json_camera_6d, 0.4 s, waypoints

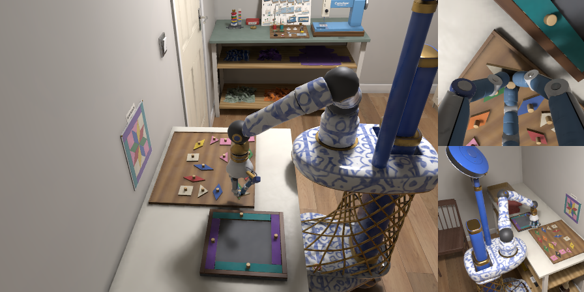R 74 158 1233, 4 80 60, -100 8 -5, 7, tips 0 -11 146, 10 5 146, -10 6 146. Base. Camera 1717, -5 -81 -59
{"arm": {"position": [0.074, 0.158, 1.233], "rotation": [0.090, 0.591, -0.802, -0.995, 0.085, -0.049], "gripper": 0.007, "thumb": [0.000, -0.011, 0.146], "index": [0.010, 0.005, 0.146], "middle": [-0.010, 0.006, 0.146]}, "base": [0.000, 0.000, 0.000]}

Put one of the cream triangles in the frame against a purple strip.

{"arm": {"position": [0.108, 0.207, 1.162], "rotation": [-0.472, 0.535, -0.701, -0.881, -0.249, 0.403], "gripper": 0.000, "thumb": [0.000, -0.003, 0.142], "index": [0.000, -0.001, 0.140], "middle": [0.000, 0.001, 0.140]}, "base": [0.000, 0.000, 0.000]}
